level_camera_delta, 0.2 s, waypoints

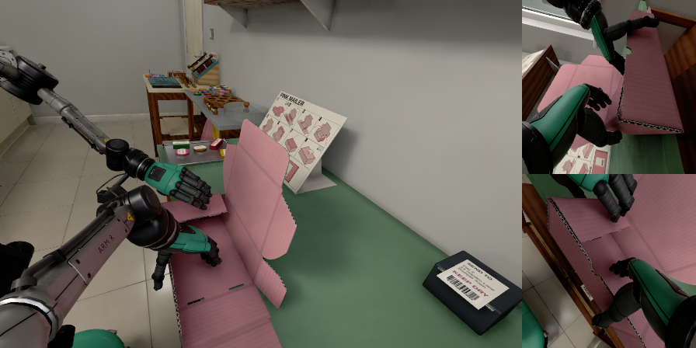R -123 433 342, -7 99 -10, 64 12 76, 96, tips 15 -8 123, 21 106 124, 4 107 125, -13 107 122, -28 104 102. L -133 380 506, 69 68 25, -63 39 67, 58, tips 15 -10 124, 21 -83 125, 4 -84 125, -12 -84 122, -27 -83 111. Base. Camera 457, 5 49 87, 100 -9 0

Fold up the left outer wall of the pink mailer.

R498511496496501504499t500500501i501500500m500501502r500499500l500500500 L502502500500500501498t500500500i500503500m500500500r500499500l499497498 B500500500
